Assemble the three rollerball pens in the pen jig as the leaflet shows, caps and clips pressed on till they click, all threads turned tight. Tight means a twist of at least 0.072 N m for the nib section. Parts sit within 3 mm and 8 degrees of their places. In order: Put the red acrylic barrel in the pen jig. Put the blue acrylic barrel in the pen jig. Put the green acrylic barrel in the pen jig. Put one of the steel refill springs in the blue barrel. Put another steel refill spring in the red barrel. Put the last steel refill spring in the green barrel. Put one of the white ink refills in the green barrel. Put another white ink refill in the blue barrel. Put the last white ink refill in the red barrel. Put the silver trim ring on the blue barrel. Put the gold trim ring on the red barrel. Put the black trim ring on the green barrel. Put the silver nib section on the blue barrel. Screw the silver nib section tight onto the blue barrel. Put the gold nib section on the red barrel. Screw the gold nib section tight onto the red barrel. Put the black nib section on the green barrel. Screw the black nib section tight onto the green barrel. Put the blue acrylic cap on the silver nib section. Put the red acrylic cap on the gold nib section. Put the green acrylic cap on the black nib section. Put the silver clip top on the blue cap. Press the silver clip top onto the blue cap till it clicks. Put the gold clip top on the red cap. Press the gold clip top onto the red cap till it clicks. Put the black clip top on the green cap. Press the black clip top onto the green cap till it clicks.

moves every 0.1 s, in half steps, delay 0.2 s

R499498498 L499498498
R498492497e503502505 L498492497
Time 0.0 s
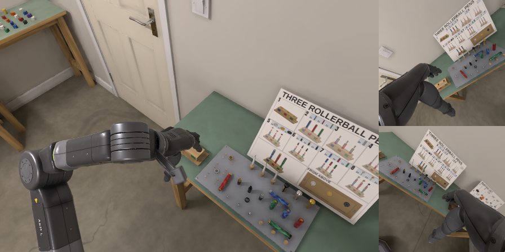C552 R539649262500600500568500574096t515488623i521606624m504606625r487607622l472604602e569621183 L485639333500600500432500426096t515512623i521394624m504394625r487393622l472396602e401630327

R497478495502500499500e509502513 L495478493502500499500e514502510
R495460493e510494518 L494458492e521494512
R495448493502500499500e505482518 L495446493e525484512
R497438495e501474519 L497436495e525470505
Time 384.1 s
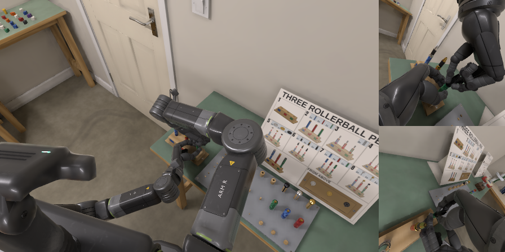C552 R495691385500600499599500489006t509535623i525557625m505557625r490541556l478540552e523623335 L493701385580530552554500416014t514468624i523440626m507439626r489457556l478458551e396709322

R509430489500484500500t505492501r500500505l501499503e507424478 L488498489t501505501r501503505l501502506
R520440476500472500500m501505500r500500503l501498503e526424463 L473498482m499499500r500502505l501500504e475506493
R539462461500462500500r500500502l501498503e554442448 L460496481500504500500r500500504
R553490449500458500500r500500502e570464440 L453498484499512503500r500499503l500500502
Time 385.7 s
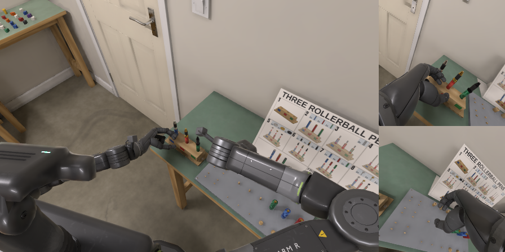C552 R529681354500600500573500569029t515525624i524569625m506569625r491540566l479539559e565613281 L469698391590544497496501400030t515475625i524431626m506431626r490460566l479461559e349687348

R549508452502466499500 L465492527503532508500e477376555
R539508461502472499500 L473496521502526506500e493390546
R530504470500478500500 L481496515502522506500
R531504471500480500500 L482494517503520505500
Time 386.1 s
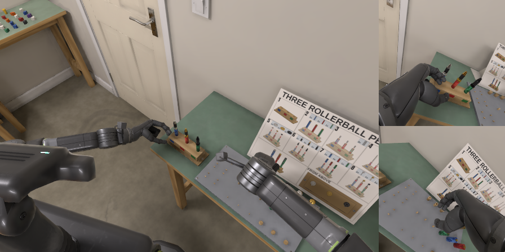C552 R541683343500600500552500585029t515525624i524569625m506569625r491540566l479539559e569626254 L462697395584548475471502404030t515475625i524431626m506431626r490460566l479461559e341664359

R531504471500480500500 L480494516503520505500
R532506469500478500500 L476494519502520503500
R533504467500476500500 L476492519502522506500e555390528
R538504464500474500500 L476494519502524506500
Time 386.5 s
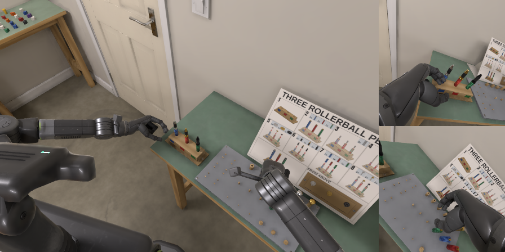C552 R547685337500600500539500592029t515525624i524569625m506569625r491540566l479539559e567635240 L459696398578551464458502409030t515475625i524431626m506431626r490460566l479461559e344642367

R547506456500468500500 L472494519503530508500
R554512448499462498500 L470494520503530508500e546454510
R556520444499458498500 L475494517503526508500e534476508
R549530452500458500500 L482498510501518504500e519490504
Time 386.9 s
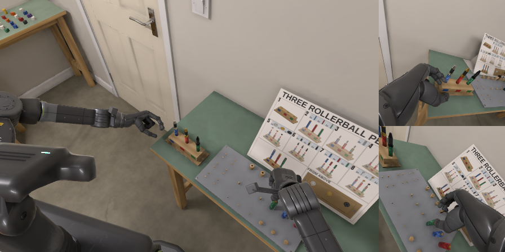C552 R555686330500600500522500597029t515525624i524569625m506569625r491540566l479539559e562643229 L454695401570554454444502417030t515475625i524431626m506431626r490460566l479461559e354624371

R535546466500464500500 L491498504501510502500e512498504
R519558482499474498500 Le503500501
R506558491499486498500
R501550497
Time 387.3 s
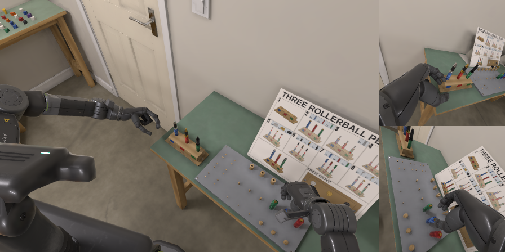C552 R564692321499600500496500600029t515525624i524569625m506569625r491540566l479539559e557648221 L450695403561557445433501426030t515475625i524431626m506431626r490460566l479461559e359621372

R499538498
R497526499e504488502
R497512499
hold
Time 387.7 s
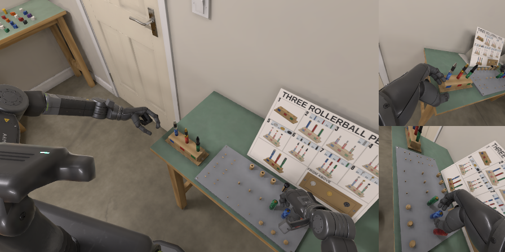C552 R566703320500600499490500599029t515525624i524569625m506569625r491540566l479539559e557647221 L450695403561557445433501426030t515475625i524431626m506431626r490460566l479461559e359621372

hold
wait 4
L498500501
R497498502
hold
